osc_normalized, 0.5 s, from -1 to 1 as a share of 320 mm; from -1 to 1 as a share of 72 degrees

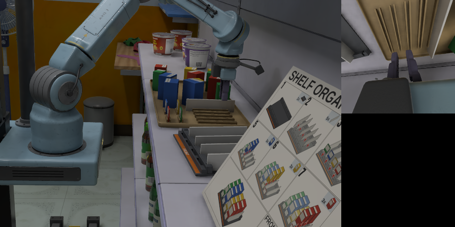R 541 -19 83, 0 0 -100, -3 100 0, 16. Base. Camera 251 -1193 413, 11 94 -31, 99 -10 6

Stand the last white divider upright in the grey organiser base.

[0.025, 0.239, -0.035, -0.004, 0.000, -0.023, 0.56, 0.000, 0.000, 0.000]
